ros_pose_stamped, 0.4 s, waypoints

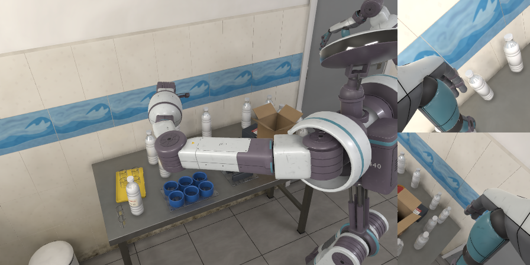R 400 -567 1389, 0 -1 -100, 100 0 0, 119, tips 21 -14 152, 30 130 154, 6 130 155. L 891 134 1096, 2 1 -100, -85 52 -1, 56, tips 22 -20 153, 30 -96 155, 5 -96 155. Base. Camera -295 951 1942, 64 -54 -55, -67 -74 -5
right_pose: {position: {x: 0.3997, y: -0.5669, z: 1.3893}, orientation: {x: 0.707, y: 0.707, z: -0.002, w: 0.003}}
right_gripper: {position: 0.1190}
right_thumb: {thumb_x: 0.0213, thumb_y: -0.0136, thumb_z: 0.1519}
right_index: {index_x: 0.0300, index_y: 0.1296, index_z: 0.1536}
right_middle: {middle_x: 0.0057, middle_y: 0.1303, middle_z: 0.1545}
left_pose: {position: {x: 0.8909, y: 0.1337, z: 1.0956}, orientation: {x: -0.488, y: 0.873, z: 0.001, w: 0.012}}
left_gripper: {position: 0.0556}
left_thumb: {thumb_x: 0.0215, thumb_y: -0.0202, thumb_z: 0.1533}
left_index: {index_x: 0.0300, index_y: -0.0960, index_z: 0.1548}
left_middle: {middle_x: 0.0055, middle_y: -0.0963, middle_z: 0.1547}
base: {forward: 0.0000, left: 0.0000, turn_left: 0.000}

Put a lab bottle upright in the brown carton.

right_pose: {position: {x: 0.3996, y: -0.5673, z: 1.3896}, orientation: {x: 0.707, y: 0.707, z: -0.002, w: 0.002}}
left_pose: {position: {x: 0.9774, y: 0.2238, z: 1.0717}, orientation: {x: -0.442, y: 0.897, z: 0.000, w: 0.004}}
left_thumb: {thumb_x: 0.0216, thumb_y: -0.0207, thumb_z: 0.1533}
left_index: {index_x: 0.0300, index_y: -0.0953, index_z: 0.1547}
left_middle: {middle_x: 0.0055, middle_y: -0.0957, middle_z: 0.1546}
